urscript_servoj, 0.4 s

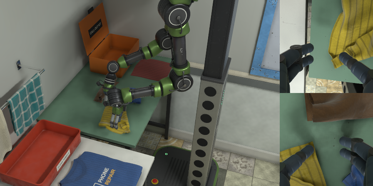R joints -34 18 53 28 -53 112, 484 74 22, 6 -17 -98, -4 -99 17, 44, tips 0 -31 146, 12 31 146, -12 31 146. L joints 34 -16 102 34 -102 58, 332 315 84, 9 5 -99, 2 -100 -5, 44, tips 0 31 145, 12 -30 147, -12 -30 147. Torso joints 799. Base. Camera -278 1647 1401, 27 -75 -60, -94 -34 1
servoj([-0.5971, 0.3189, 0.9335, 0.4868, -0.9286, 1.9472]) # right
rq_move(165) # right
set_thumb([0.000, -0.031, 0.146]) # right
set_index([0.012, 0.031, 0.146]) # right
set_middle([-0.012, 0.031, 0.146]) # right
servoj([0.5861, -0.2710, 1.7778, 0.5952, -1.7835, 1.0162]) # left
rq_move(166) # left
set_thumb([0.000, 0.031, 0.145]) # left
set_index([0.012, -0.030, 0.147]) # left
set_middle([-0.012, -0.030, 0.147]) # left
set_torso([0.799])
set_base([0.000, 0.000, 0.0000])

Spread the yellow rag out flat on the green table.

servoj([-0.5993, 0.3220, 0.9221, 0.4809, -0.9239, 1.9495]) # right
rq_move(157) # right
set_thumb([0.000, -0.035, 0.146]) # right
set_index([0.012, 0.030, 0.146]) # right
servoj([0.4644, -0.1777, 1.6915, 0.5182, -1.7494, 0.9015]) # left
